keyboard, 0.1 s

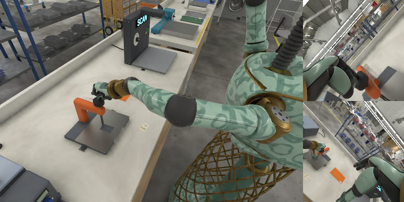R 150 109 619, 0 100 0, -93 0 36, 81, tips 13 -10 103, 18 89 104, 3 90 105. L -168 458 500, -31 94 15, 85 34 -39, 0, tips 17 -37 68, 14 -42 105, 5 -36 63. Camera 659, 5 67 74, 100 -8 0

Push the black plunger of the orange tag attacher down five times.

R> a1 L> a1 r12 w1 index -1 1 0
